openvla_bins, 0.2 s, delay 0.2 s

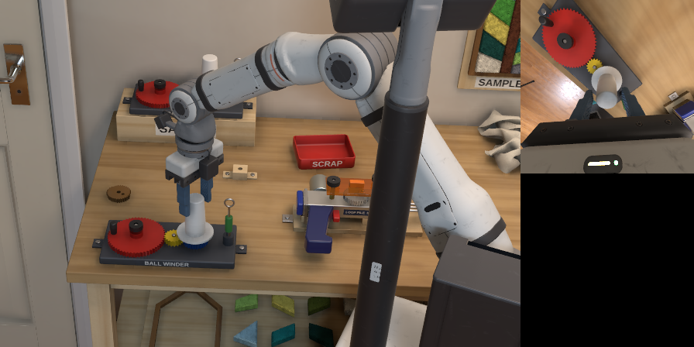R -124 54 1653, -3 82 57, 62 -43 65, 50. Camera 1111, 4 -82 -57

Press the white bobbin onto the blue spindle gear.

129 103 110 127 128 128 208
